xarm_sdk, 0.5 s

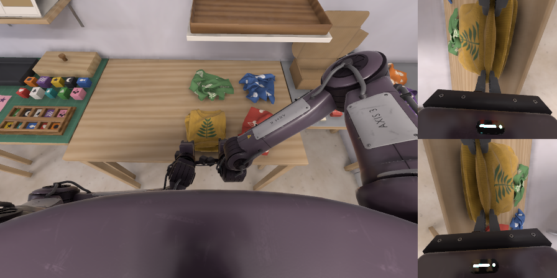R 420 -51 868, 76 10 -64, 64 2 76, 8. L 411 74 868, 77 -4 -64, -64 -2 -77, 7. Base. Head 0 62. Camera 119 0 1482, 47 0 -88, 0 -100 0
right.set_servo_cartesian([420.3, -51.0, 868.1, 130.1, -2.8, 95.3])
right.set_gripper_position(60)
left.set_servo_cartesian([411.0, 74.3, 868.3, -129.8, -2.3, -91.0])
left.set_gripper_position(54)
base.move(0.0, 0.0, 0.0)
head.move(0.1, 62.0)

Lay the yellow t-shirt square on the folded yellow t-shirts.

right.set_servo_cartesian([419.1, -51.1, 864.7, 129.6, -2.7, 96.3])
right.set_gripper_position(39)
left.set_servo_cartesian([409.1, 74.8, 864.8, -129.9, -2.4, -90.2])
left.set_gripper_position(32)
base.move(0.0, 0.2, 0.0)
